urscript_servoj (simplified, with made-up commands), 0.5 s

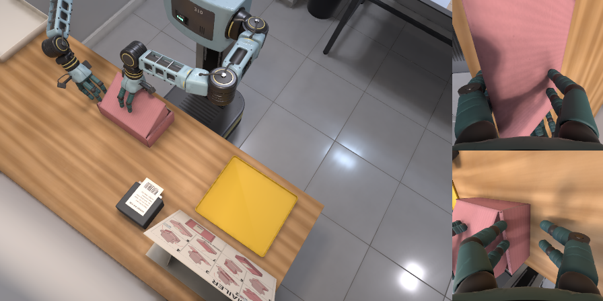R joints 87 55 -98 90 -57 61 -67, 510 -160 59, 0 60 -80, 1 -80 -60, 50, tips 18 -39 130, 19 27 130, -19 27 130, -19 -39 130. L joints 98 17 -94 99 -97 85 83, 463 -9 109, 24 1 -97, 97 0 24, 90, tips 18 39 136, 19 -67 131, -19 -67 131, -19 41 136. Torso joints 594. Base. Camera 860 558 1215, -37 -14 -92, -57 82 10
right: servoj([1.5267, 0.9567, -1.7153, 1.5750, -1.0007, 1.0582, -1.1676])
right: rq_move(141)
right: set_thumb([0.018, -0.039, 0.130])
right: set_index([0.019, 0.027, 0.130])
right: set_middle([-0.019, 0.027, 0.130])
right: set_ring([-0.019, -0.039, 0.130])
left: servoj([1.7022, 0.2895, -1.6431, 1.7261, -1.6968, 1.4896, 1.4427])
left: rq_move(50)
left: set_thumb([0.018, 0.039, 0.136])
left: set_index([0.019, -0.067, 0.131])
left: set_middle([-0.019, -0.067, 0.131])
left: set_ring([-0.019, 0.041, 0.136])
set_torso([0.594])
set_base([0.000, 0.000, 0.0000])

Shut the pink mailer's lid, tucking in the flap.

right: servoj([1.5295, 0.9351, -1.7345, 1.5688, -1.0323, 1.0560, -1.1423])
right: rq_move(177)
right: set_thumb([0.018, -0.032, 0.130])
right: set_index([0.019, 0.028, 0.130])
right: set_middle([-0.019, 0.028, 0.130])
right: set_ring([-0.019, -0.028, 0.130])
left: servoj([1.6692, 0.2622, -1.6258, 1.6129, -1.6097, 1.5123, 1.3559])
left: rq_move(91)
left: set_thumb([0.018, 0.031, 0.136])
left: set_index([0.019, -0.062, 0.132])
left: set_middle([-0.019, -0.064, 0.133])
left: set_ring([-0.019, 0.036, 0.137])
set_torso([0.593])
set_base([0.000, 0.000, 0.0001])
